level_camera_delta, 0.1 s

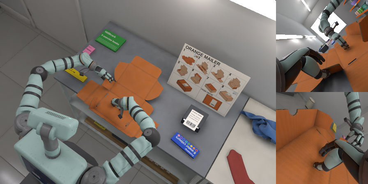R -112 1465 704, 3 100 5, -77 0 64, 30, tips 13 18 104, 18 61 105, 4 61 105. L -171 1411 863, 48 84 -25, -74 54 40, 31, tips 12 -17 105, 18 -60 105, 3 -61 106. Base. Camera 2300, 1 87 48, 100 -1 0

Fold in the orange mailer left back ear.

R501509499499500500503t502499501i500502500m500500500 L513493478501505503499t501499499m500500500 B500500500
